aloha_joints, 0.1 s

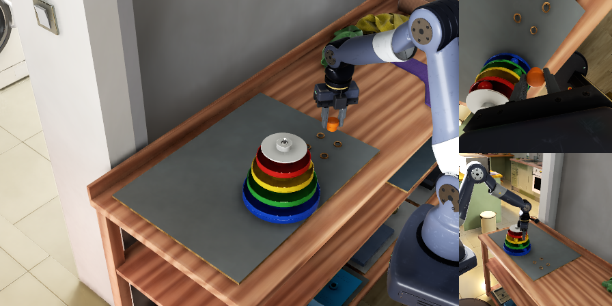R joints 30 34 88 0 57 -156, 450 -225 209, 0 -1 -100, -81 -59 0, 35. Torso joints 524. Base. Camera 63 1135 1280, 35 -67 -65, -89 -46 0
[0.520, 0.597, 1.536, -0.008, 1.000, -2.719, 0.31, 0.524, 0.000, 0.000, 0.000]

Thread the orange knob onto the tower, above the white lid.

[0.421, 0.571, 1.504, -0.008, 1.058, -2.751, 0.30, 0.524, 0.000, 0.000, 0.000]
